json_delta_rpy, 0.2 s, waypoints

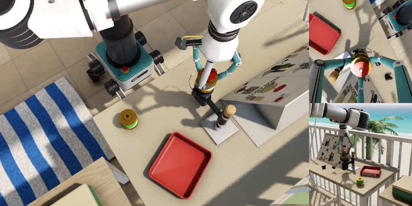R 575 -5 176, 0 0 -100, -45 89 0, 43, tips 0 -27 198, 24 15 199, -24 15 198. Camera 761 -292 796, -32 19 -93, 60 80 -4

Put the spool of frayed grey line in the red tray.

{"arm": {"position": {"x": -0.3, "y": 0.6, "z": 29.9}, "grip": 0.16, "thumb": {"thumb_x": 0.0, "thumb_y": 37.1, "thumb_z": -14.0}, "index": {"index_x": -48.0, "index_y": -27.9, "index_z": -24.7}, "middle": {"middle_x": 46.9, "middle_y": -29.0, "middle_z": -24.0}}}
